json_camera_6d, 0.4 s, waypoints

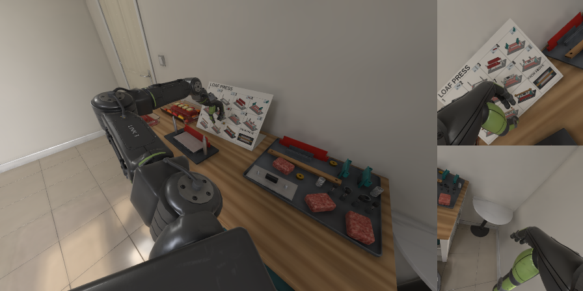R 340 273 -135, 0 80 60, 94 -20 26, 96, tips 15 -12 123, 21 106 124, 4 106 125, -13 107 122, -28 104 102. L -10 -134 752, 5 74 67, -73 48 -48, 22, tips 15 -28 124, 24 -65 125, 6 -66 125, -10 -41 66, -21 -39 59. Base. Head 71 37. Camera 500, 0 -80 -61
{"right": {"position": [0.340, 0.273, -0.135], "rotation": [-0.327, -0.571, 0.753, 0.945, -0.197, 0.262], "gripper": 0.096, "thumb": [0.015, -0.012, 0.123], "index": [0.021, 0.106, 0.124], "middle": [0.004, 0.106, 0.125], "ring": [-0.013, 0.107, 0.122], "little": [-0.028, 0.104, 0.102]}, "left": {"position": [-0.010, -0.134, 0.752], "rotation": [0.681, 0.463, -0.567, -0.731, 0.484, -0.482], "gripper": 0.022, "thumb": [0.015, -0.028, 0.124], "index": [0.024, -0.065, 0.125], "middle": [0.006, -0.066, 0.125], "ring": [-0.010, -0.041, 0.066], "little": [-0.021, -0.039, 0.059]}, "base": [0.000, 0.000, 0.000], "head": [1.237, 0.649]}

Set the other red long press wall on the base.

{"right": {"position": [0.340, 0.273, -0.135], "rotation": [-0.328, -0.571, 0.753, 0.945, -0.196, 0.262], "gripper": 0.096, "thumb": [0.015, -0.012, 0.123], "index": [0.021, 0.106, 0.124], "middle": [0.004, 0.106, 0.125], "ring": [-0.013, 0.107, 0.122], "little": [-0.028, 0.104, 0.102]}, "left": {"position": [0.152, -0.131, 0.716], "rotation": [0.707, 0.443, -0.551, -0.707, 0.479, -0.521], "gripper": 0.022, "thumb": [0.015, -0.028, 0.124], "index": [0.024, -0.066, 0.125], "middle": [0.006, -0.066, 0.125], "ring": [-0.010, -0.041, 0.066], "little": [-0.021, -0.039, 0.058]}, "base": [0.000, 0.000, 0.000], "head": [1.236, 0.650]}
